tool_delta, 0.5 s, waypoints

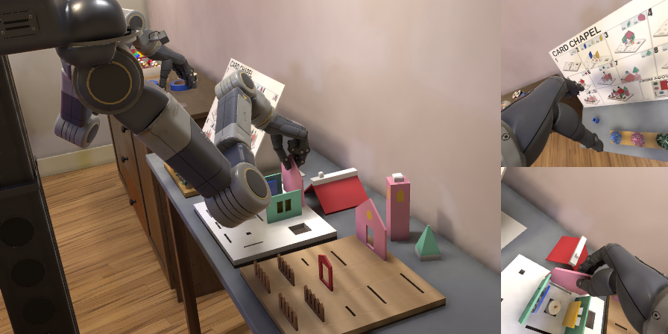R 47 521 1247, 4 100 1, 94 -4 35, 0, tips 15 39 125, 24 54 125, 6 54 126, -10 42 57, -22 41 52. L -247 411 1598, 0 100 0, -70 0 -72, 96, tips 15 12 123, 21 -106 124, 4 -106 125, -13 -107 122, -28 -104 102. Base. Camera 635, -4 39 92, 100 9 0

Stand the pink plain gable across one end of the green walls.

R500498503501499502501t501508498i499496499m500495498r500500500l500500500 L500500500 B500500500
